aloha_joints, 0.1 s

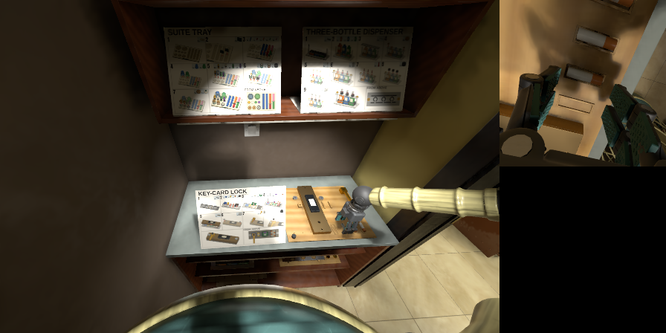R joints 117 71 27 111 -96 -52 -54, 569 -514 55, 0 0 -100, -100 -1 0, 64. Torso joints 838. Base. Camera 134 -5 845, 76 -3 -65, -5 -100 0
[2.034, 1.240, 0.463, 1.932, -1.675, -0.900, -0.936, 0.58, 0.838, 0.000, 0.000, 0.000]

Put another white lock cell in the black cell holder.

[2.000, 1.220, 0.460, 1.915, -1.680, -0.862, -0.920, 0.58, 0.837, 0.000, 0.000, 0.000]
